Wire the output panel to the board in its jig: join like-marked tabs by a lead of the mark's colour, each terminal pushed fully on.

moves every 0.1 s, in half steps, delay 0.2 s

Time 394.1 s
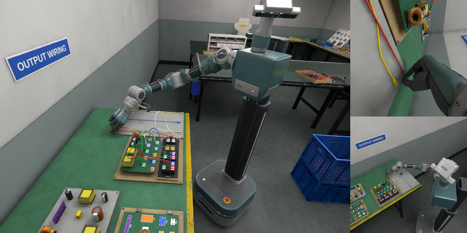C532 R427651446436577498503500400000t515538625i516556626m506543574r490540566l479539559e508615533

Ri499506500
hold
hold
hold
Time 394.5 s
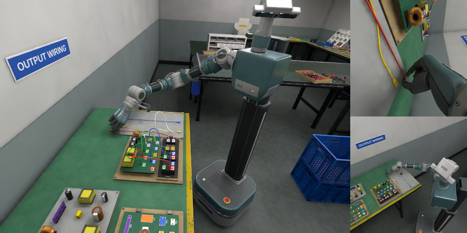C532 R427651446436577498503500400008t515530625i515563625m506544574r490540566l479539559e508615533

hold
R498502497497504500500
R493504498493508501500
R493506498493508501500
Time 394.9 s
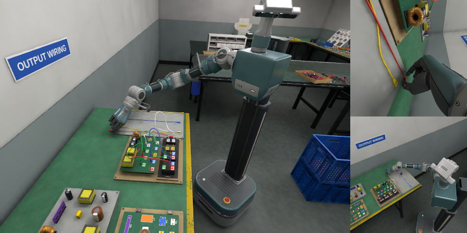C532 R427651446436577498503500400008t515530625i515563625m506544574r490540566l479539559e508615533

R496508498496506501500
R499506498498504501500
hold
hold
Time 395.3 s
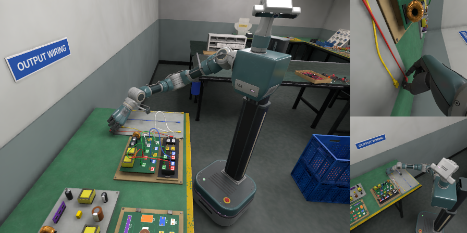C532 R425653446436577498497495400008t515530625i515563625m506544574r490540566l479539559e509617531

hold
R504496499t500506500i501495500
R504494499
Rt500506500i501495500
Rt500506500i500495500
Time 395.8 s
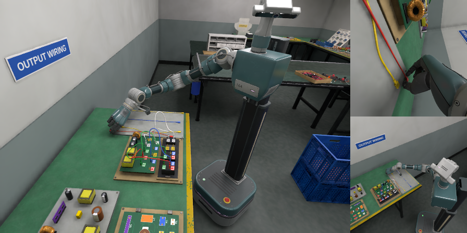C532 R425653446436577498497496400002t515534625i516560626m506543574r490540566l479539559e509617531

Rt500502499i500498499
Rt501506498i501494498m500500499r500500499l500500499
Rt501510496i502490496m500500497r500500497l500500497
Rl501500497
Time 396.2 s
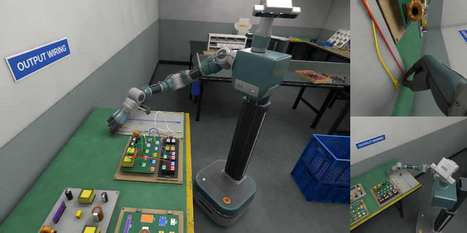C532 R425653446436577498497496400000t515536625i516558625m506544574r490540566l479539559e509617531

Rt500510497i501490497m500500497r500500497
Rm500500497r500500497l501501498
R503496500t501512496i502489496m500500497l500500498
R504486499504502499500t502514495i502487495m500500497r500500497l500500498
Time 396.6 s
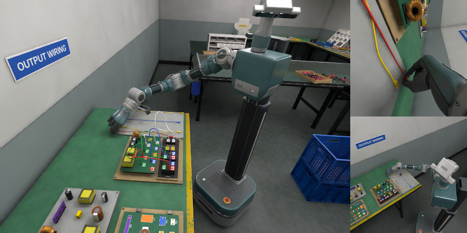C532 R425653446436576498497496400000t515537624i516557625m506544570r491540562l479539556e509617531

R509470498507504499500m500500497r500500497l500500498
R523448497506502495500i502487495m500500497l500501498
R536430497505502491500t502514495m500500497r499501498l500501498
R549414498502500486500
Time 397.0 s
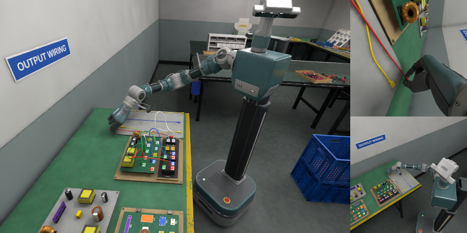C532 R427647445437577502496499400000t515537624i516557625m506544567r491540559l479540553e508615532

R559408498499500486500m500501497l500501499
R562402498499500486500r500501499l500501499
R563404497501500484500
R560402496499500483500
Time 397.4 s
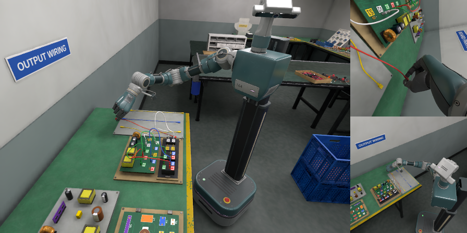C532 R438628445445583503495500400000t515537624i516557625m506545563r490541557l478541552e505609535

R560404496499500483500r500502499
R560404496501500484500
R560402496501500484500
R560402496498500484500
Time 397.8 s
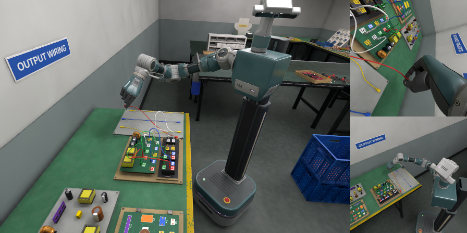C532 R451608444455589502495500400000t515537624i516557625m506545563r490543556l478541551e501602533

R562404498498500484500
R563406497501500484500
R565408495501500484500
R572414495501500484500
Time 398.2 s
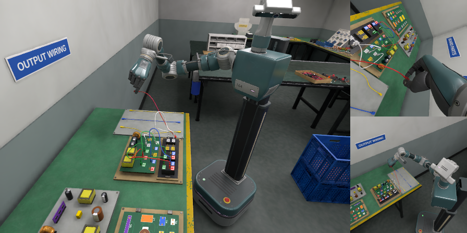C532 R464588444465594502495500400000t515537624i516557625m506545563r490543556l478541551e496594526

R580420496499500486500e483444485
R589432494500500487500e486432505
R596444497500500487500e491434507
R604456493500500487500e493446501
